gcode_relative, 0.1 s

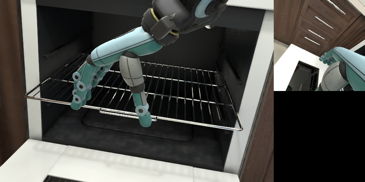R 344 -644 639, 1 1 -100, 53 -85 0, 114, tips 18 -13 147, 25 124 148, 5 125 149, -15 125 145, -33 123 122. Camera 599 -251 879, -57 -72 -39, -80 59 9

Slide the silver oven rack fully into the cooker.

G91 G1 X-4.5 Y-7.8 Z-12.4 A0.4 B-0.2 C-6.4 S114.2
